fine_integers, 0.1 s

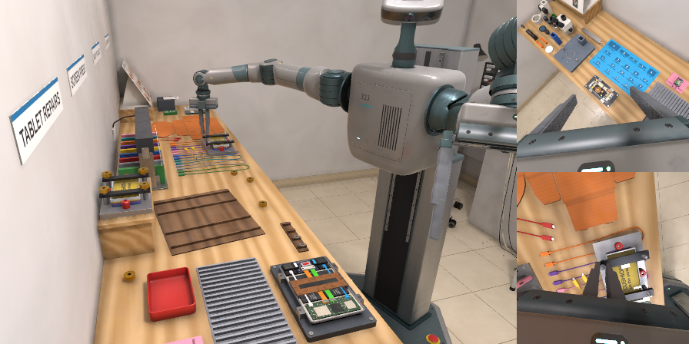R 231 -934 820, 0 0 -100, -76 65 0, 14. L 576 538 1104, 41 25 -88, 52 -85 0, 128. Base. Camera 1042 697 1361, -53 -76 -39, -82 57 1
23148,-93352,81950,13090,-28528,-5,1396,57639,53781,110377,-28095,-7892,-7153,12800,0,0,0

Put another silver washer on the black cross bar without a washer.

23206,-93294,81594,13085,-28517,4,799,57631,53790,110377,-28099,-7894,-7153,12800,-8,-13,-1
